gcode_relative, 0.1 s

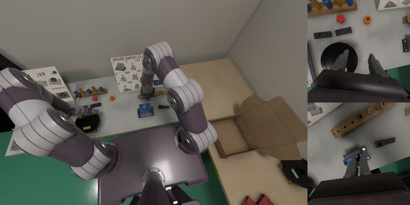R 431 -59 134, 2 0 -100, -29 -96 0, 12. L 396 338 165, 36 -14 -92, -35 -94 0, 60. Base. Camera 5 -11 898, 45 -9 -89, -20 -98 0

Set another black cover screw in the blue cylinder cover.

T1 G91 G1 X-3.1 Y0.9 Z-4.5 A0.0 B0.1 C2.4 S0.0
